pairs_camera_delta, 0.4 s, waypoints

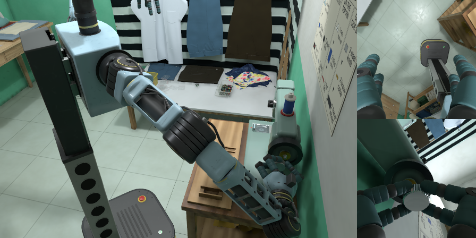R 298 125 839, 25 -57 78, -85 -51 -10, 9, tips 19 -13 107, 19 13 107, -19 13 108, -19 -13 108. L -133 -495 1261, 5 80 59, 48 50 -72, 112, tips 19 66 131, 19 -66 131, -19 -66 131, -19 66 131. Base. Camera 819, -5 -80 -59

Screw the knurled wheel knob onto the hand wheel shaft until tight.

R: position x=+21 y=-2 z=+4 rotation rx=+2.0 ry=+0.3 rz=+1.1 grip=-9 thumb thumb_x=+0 thumb_y=+6 thumb_z=-4 index index_x=+0 index_y=-10 index_z=-7 middle middle_x=+0 middle_y=-10 middle_z=-7 ring ring_x=+0 ring_y=+10 ring_z=-7 | L: position x=-1 y=+0 z=+0 rotation rx=-0.1 ry=+0.0 rz=+0.0
